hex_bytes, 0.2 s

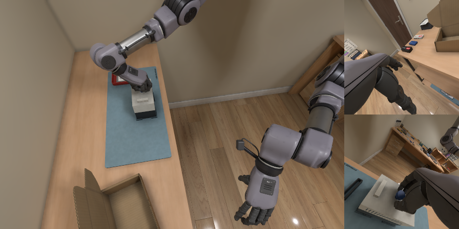R -143 598 509, -1 100 -2, 100 1 6, 27, tips 15 26 125, 22 68 126, 5 68 126, -11 40 66, -27 38 60. L 212 586 61, -9 99 -6, 23 7 97, 96, tips 15 12 123, 26 -105 124, 5 -106 125, -16 -106 122, -40 -102 103. Base. Camera 749, 0 85 53, 100 0 0

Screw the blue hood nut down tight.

8037FD7F97ED801412B88800800800800800800800800800800800800800800800800800800800800800000800800800800800800800800800800800800800800800800800800
